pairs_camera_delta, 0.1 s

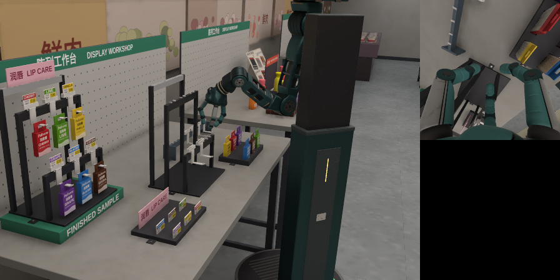R 1 -70 1872, -24 90 37, 87 37 -34, 44, tips 0 -30 153, 26 15 152, -26 15 152. Base. Camera 700, 3 -95 -32

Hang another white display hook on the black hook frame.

position x=-24 y=+1 z=+48 rotation rx=+1.8 ry=-0.3 rz=-2.0 grip=-1 thumb thumb_x=+0 thumb_y=+0 thumb_z=+0 index index_x=+0 index_y=+0 index_z=+0 middle middle_x=+0 middle_y=+0 middle_z=+0 | base forward=+0 left=+0 turn_left=+0.0
